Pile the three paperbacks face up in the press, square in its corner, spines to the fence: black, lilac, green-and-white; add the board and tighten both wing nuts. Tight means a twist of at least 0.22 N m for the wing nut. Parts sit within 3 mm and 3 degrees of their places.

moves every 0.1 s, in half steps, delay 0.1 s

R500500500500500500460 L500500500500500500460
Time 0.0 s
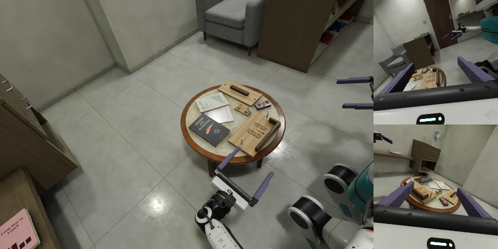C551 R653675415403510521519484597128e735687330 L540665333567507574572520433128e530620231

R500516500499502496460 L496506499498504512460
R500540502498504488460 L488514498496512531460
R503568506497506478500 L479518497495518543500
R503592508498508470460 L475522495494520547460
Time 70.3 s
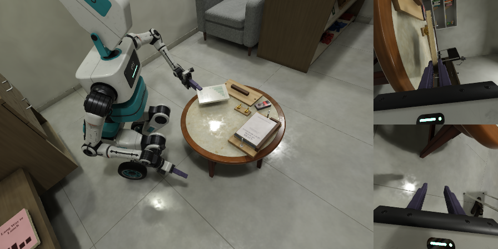C551 R459765369557582497568450446050e347700385 L495719493561507421503400494013e416660583

L549476409504476499500e514560466
L545480414504478499500
L544482418504480499500
L544482420502480500500e527570440
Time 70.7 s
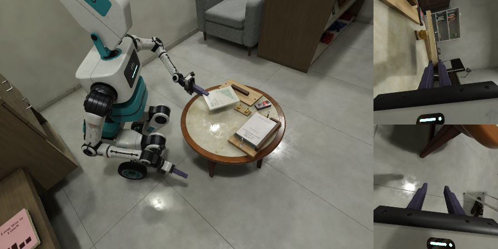C551 R459765369557582497568450446050e347699385 L505715474574511433506401491013e418672577

L546482416502478500500e553556429
L547486411504478499500e584534419
L547492409506478501500e618500410
L547494411508478501500e630476395
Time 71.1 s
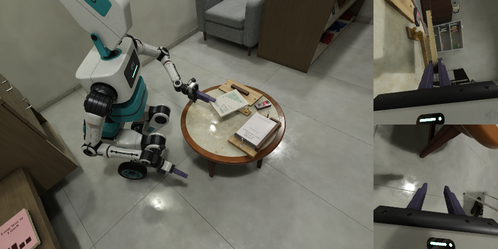C551 R459765369557582497568450446050e347700385 L515712456584513447509401490013e429683562

L547496411508476501500e615470378
L549498413506476501500e590476367
L547500413506478501500e563482365
L540498422504480499500e541486376
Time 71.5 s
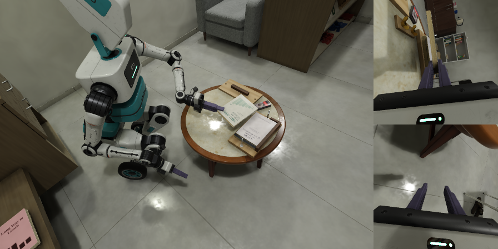C551 R459765369557582497568450446050e347699385 L526712436592517464513402486013e454678536

L529498440504486499500e522490402
L519500461502492500500e508494440
hold
hold
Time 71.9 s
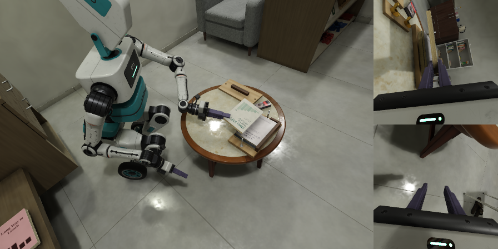C551 R459765369557582497568450446050e347700385 L531712425595519474515402485013e460676514

hold
hold
L510504487502498498500
L523508475
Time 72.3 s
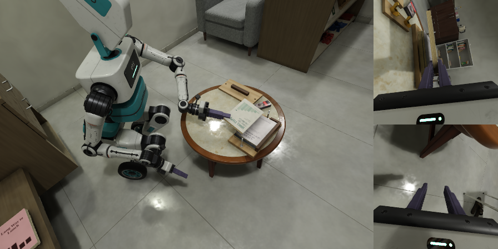C551 R459765369557582497568450446050e347700385 L532712425595519474515402485013e460676514

L530512466499500496500
L534512465499500496500
L530514468
L525512475
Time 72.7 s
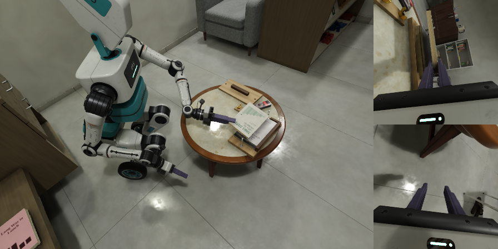C551 R459765368557582497568450446050e347700385 L538715418595517475514402485013e458677504

L514514484
L505514493500500500540
L500510498500500500540
L500502500500500498540
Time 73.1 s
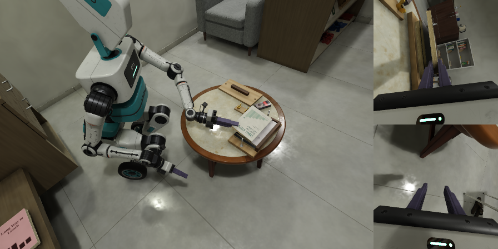C551 R459765369557582497568450446050e347700385 L541718415595518475514402485013e457677498

L498500500500500498540
L498500500500500500533
hold
hold
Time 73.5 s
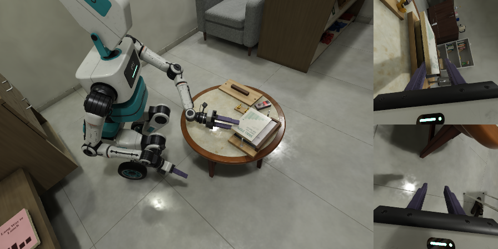C551 R459765369557582497568450446050e347700385 L541718415595517475514402485053e457678498

hold
hold
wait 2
L497502504
L491502509
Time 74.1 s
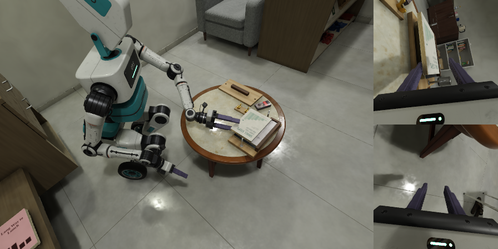C551 R459765369557582497568450446050e347700385 L541718415595517475514402485076e457678498

L482500518
L475500527
L475500525
L480498521
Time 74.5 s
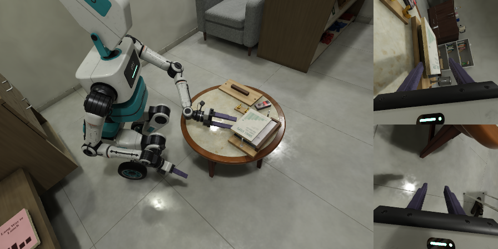C551 R459765369557582497568450446050e347700385 L537719419595517475514402485076e457679503

L498492518e507492521
L517488522e513484521
L527482525
L530480528
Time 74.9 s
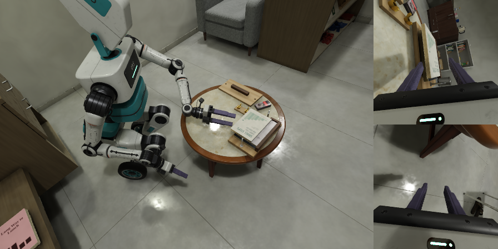C551 R459765369557582497568450446050e347700385 L537717424595517475514402485076e459677509

L530478526
L524486517
L524494501
L531498488
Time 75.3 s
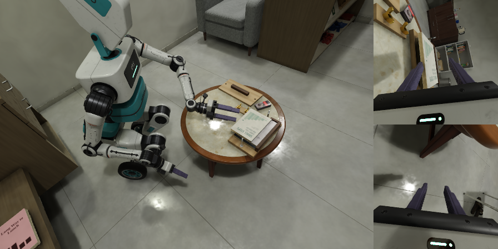C551 R459765369557582497568450446050e347700385 L543713428595517475514402485076e461674513

L533498478
L534498480
L532500498
L530502516
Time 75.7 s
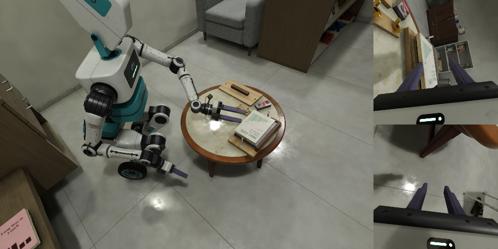C551 R459765369557582497568450446050e347700385 L550713425595517475514402485076e461673507

L527500519
L521500509
L516500502
L509498495
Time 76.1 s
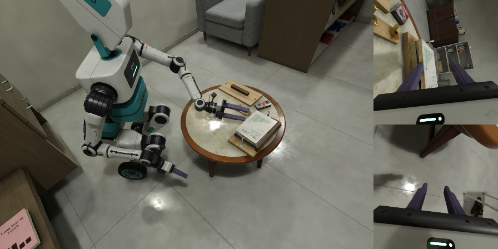C551 R459765369557582497568450446050e347700385 L556713428595517475514402485076e462672507

L499494504
L486490514
L487494512
L497498504
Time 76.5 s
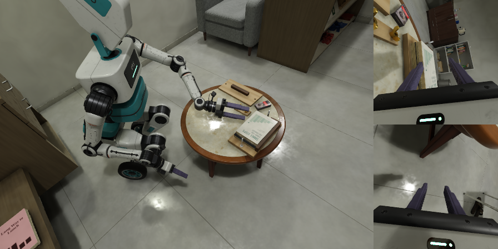C551 R459765369557582497568450446050e347700385 L555712429595517475514402485076e462672509

hold
hold
L498482502492502503480
L495470505483504508500
L492484513464508515500
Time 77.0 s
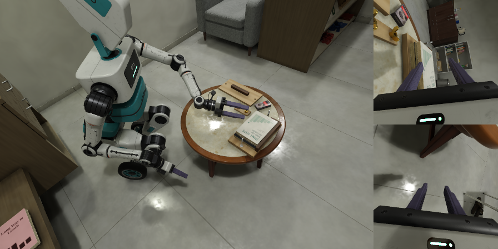C551 R459765369557582497568450446050e347700385 L554709430595518473515402489076e462672511

L486506518443510524500e488512566
L481516527433512527500
L480510533433514527500
L478506551435514527500
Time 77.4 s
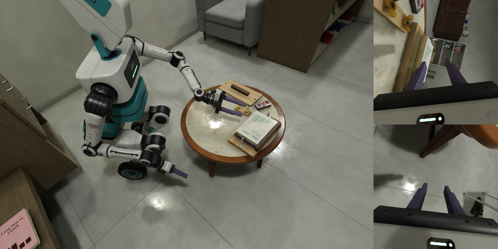C551 R459765369557582497568450446050e347700385 L551710434589520458533410527056e460673525

L476496566437514524500
L474490582443514524500
L471484590450514522500
L468484593458512519500
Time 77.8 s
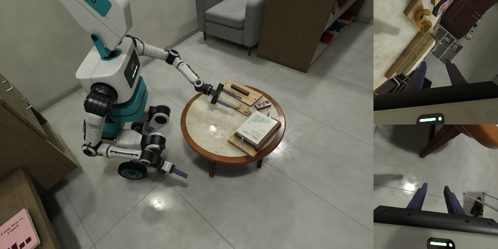C551 R459765369557582497568450446050e347700385 L546708450580513442552438558056e448681544

L461488592468512518500
L455490592476514519500
L451490591482514518500e421510546
L447492587488514520500e441480560
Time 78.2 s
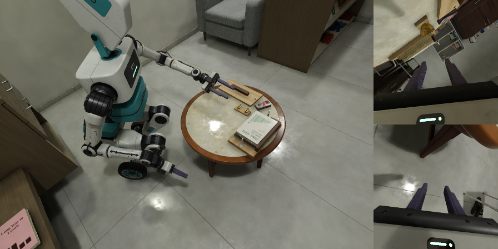C551 R459765369557582497568450446050e347700385 L537706470572511432566460564056e428689556

L444492584493512521500e450462565
L440498580499512524500e456446568
L436500579503514526500e463430569
L431504577508512527500e466416567
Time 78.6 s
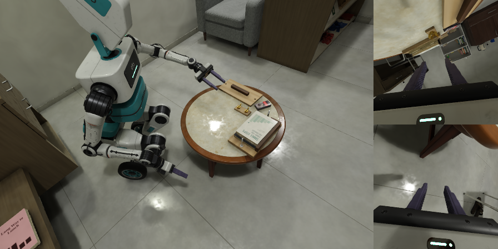C551 R459765369557582497568450446050e347699385 L524705489563521425577474558056e416681571

L429508576512512529500e469406560
L427510576516510532500
L427510578518508534500
L427510576523504535500
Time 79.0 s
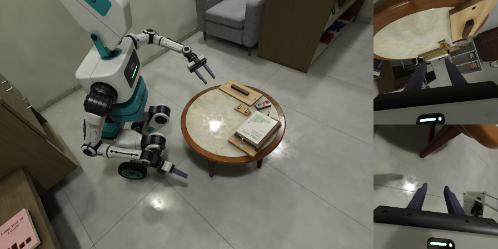C551 R459765369557582497568450446050e347699385 L508707506550542424586487549056e409660585

L427508576527502535500
L431506575528500533500
L435506575530500532500
L439502572532496532500
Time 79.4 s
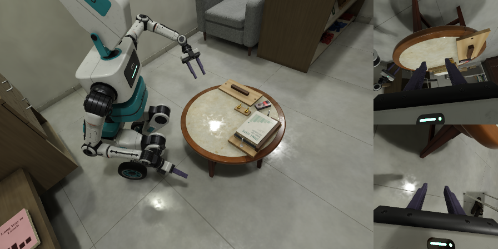C551 R459765369557582497568450446050e347699385 L492709522535567435588500547056e404637590

L443496572534494530500
L445490572534492528500
L449486571536490526500
L452482569537488523500
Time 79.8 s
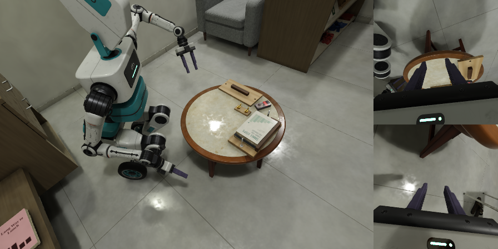C551 R459765369557582497568450446050e347699385 L480708538521588457585506553056e400621590

L454478568537488523500
L456476568537488523500
L458474566535486522500
L463478557531488518500
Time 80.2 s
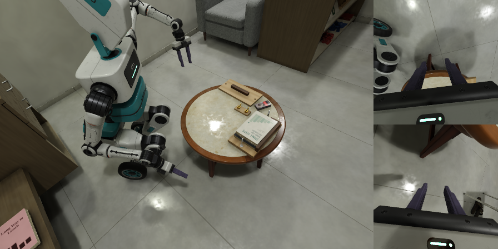C551 R459765369557582497568450446050e347699385 L470703553508598484578504562056e399609587

L471482544524492513500
L483490522515496508500
L495496507
hold
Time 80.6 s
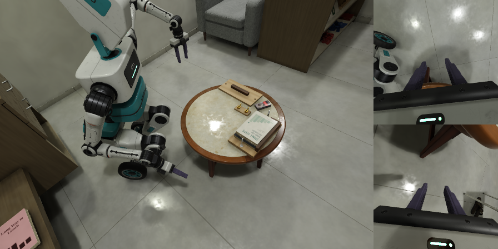C551 R459765369557582497568450446050e347699385 L465699561500600500575500567056e400601584

hold
hold
B498500494
B494500483
B490500471
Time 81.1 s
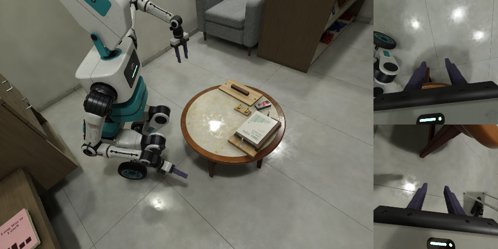C551 R458765368557582497568450446050e346699385 L465699560500600500575500566056e401602584

B486501460
R498500498 B483501450
L502500498 B480501442
L502500498 B477501434
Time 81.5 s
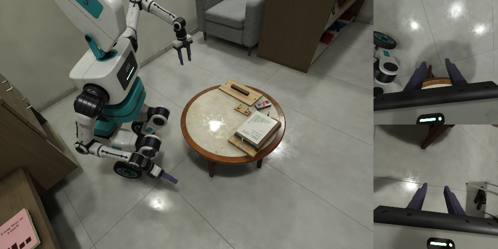C551 R442765360556582490561450439050e333699390 L471699550500600500582500557056e410602581

B475501428
B474502425
B473502423
B473502423
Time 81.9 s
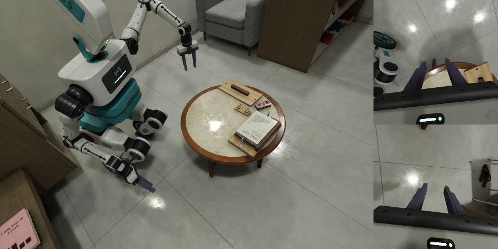C551 R410765350553582478547450427050e310699403 L479699530500600500592500538056e426602573

B474502424
B476502428
B477502434
B480501441
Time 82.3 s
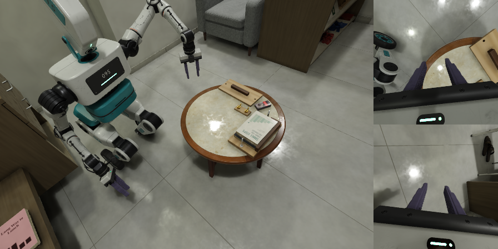C551 R374765348547582467529450418050e289699422 L483699507500600500599500516056e441602561

B483501450
B486500459
B489500470
R502500500 L500500502 B494500482
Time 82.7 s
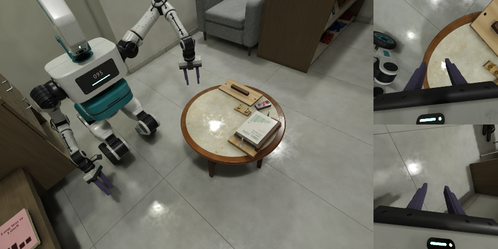C551 R350765351541582460516450415050e277699437 L482699491500600500600500501056e449602551

B499500493
R502500500 B507500495
B518500489
B531500480
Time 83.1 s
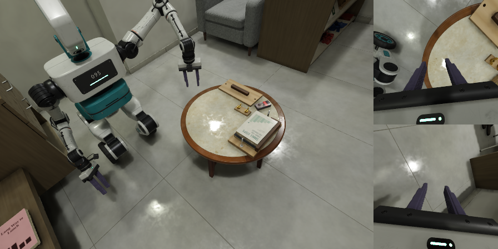C551 R345765351540582458512450414050e276699440 L482699486500600500600500497056e451602548

B542499473
B551498467
B557498462
L500500498 B562498459
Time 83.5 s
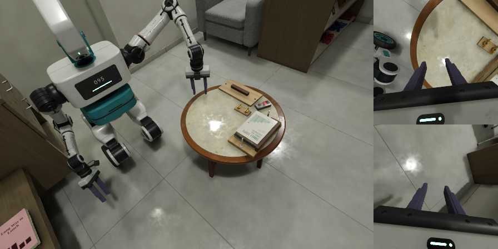C551 R348765339536582455506450413050e285699433 L495699463500600500599500489056e468602527

R498500500 B564498458
B564497458
B561497460
B556498463
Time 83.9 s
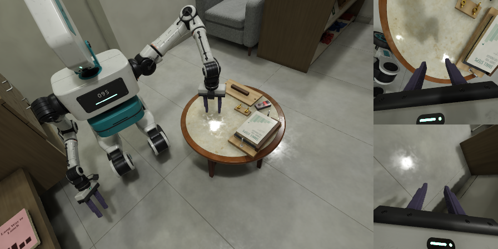C551 R349765319530582451495450413050e299699420 L510699423500600500597500477056e492602489

B549499468
B540499474
B529499481
R502500500 L500500502 B517500489
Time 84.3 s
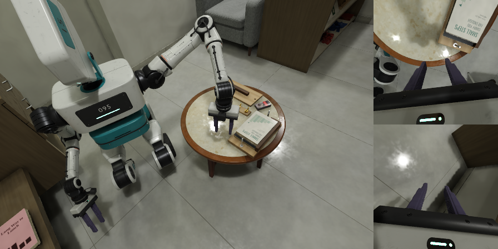C551 R348765302525582449486450414050e309699408 L519699390500600500594500467056e508602458

hold
hold
hold
L500500500
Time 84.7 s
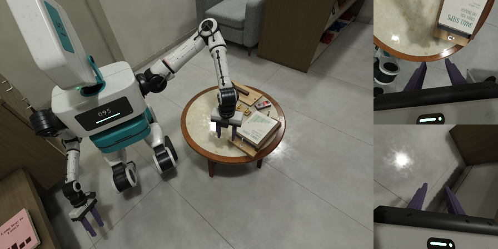C551 R348765299524582448485450415050e311699405 L521699384500600500594500465056e511602452

hold
hold
L503482508500498500500
L507468519500494500500
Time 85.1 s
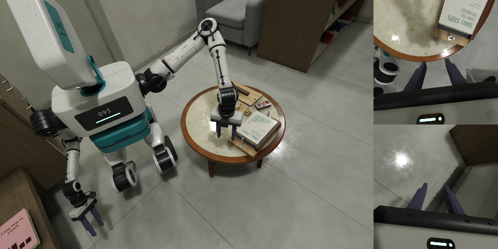C551 R348765299524582448485450415050e310699405 L521699384500600500594500465056e510602452

L517482550500488500500
L524508580500480500500
L530518593500476500500
L530520595500474500500
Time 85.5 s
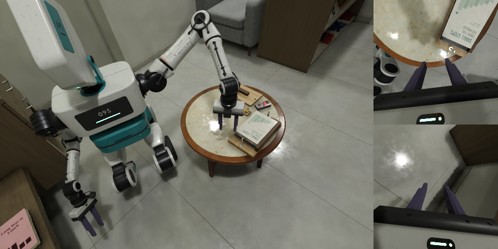C551 R348765299524582448485450415050e311699405 L525697396500600499597500476056e504596459

L531520597502474500500
L531520599502474500500e465478523
L533520599502474500500
L531518597502476500500
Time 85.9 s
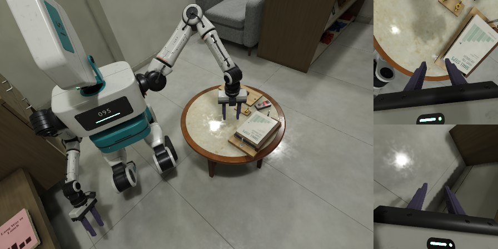C551 R348765299524582448485450415050e310699405 L532701418500600499600500496056e495591466

L531518597502476500500
L531520597502474500500
L532520595500474500500
L533518597500476500500
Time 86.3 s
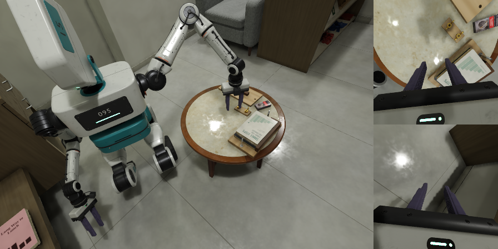C551 R348765299524582448485450415050e310699405 L538706438500600500599500515056e490591471

L531518597502476500500
L531520597502474500500
L531520597502474500500
L531520597502476500500
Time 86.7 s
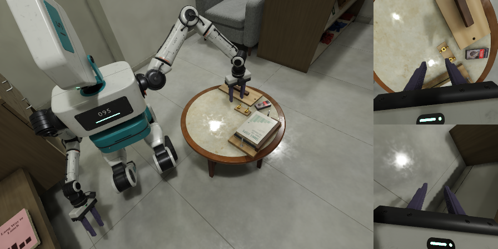C551 R348765299524582448485450415050e311699405 L545710460500600499594501534056e489595476

L530520595502476500500
L530520595502474498500
L530520595502474498500e515534506
L533520597502474500500
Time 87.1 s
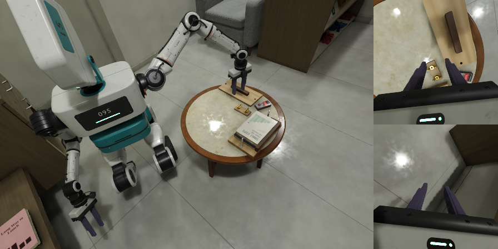C551 R348765299524582448485450415050e311699405 L552714481500600499586500551056e490603480

L532518593500476500500
L529518585500478500500
L520522562502484500500
L513524537502490500500
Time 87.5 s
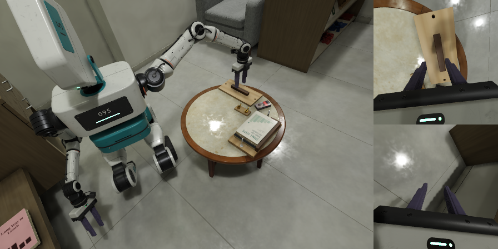C551 R348765299524582448485450415050e311699405 L558719500499600499576501565056e495614480

L506514517
hold
hold
hold
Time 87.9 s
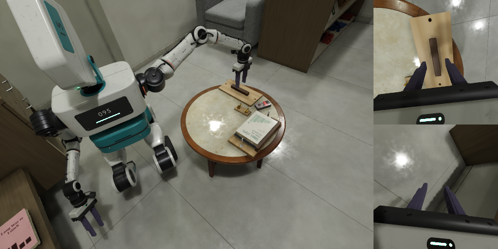C551 R348765299524582448485450415050e311699405 L559721503499600499574501567056e497619480

hold
hold
L498502502
hold
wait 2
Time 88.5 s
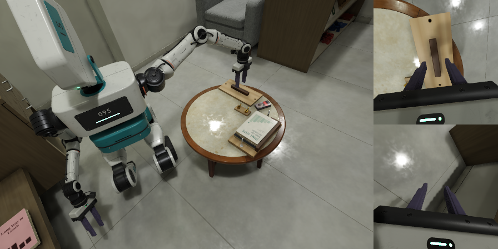C551 R348765299524582448485450415050e311699405 L559722503499600499574501567056e497619480

L500518500
L498538500e499526504
L500548498500500498500
L500544500
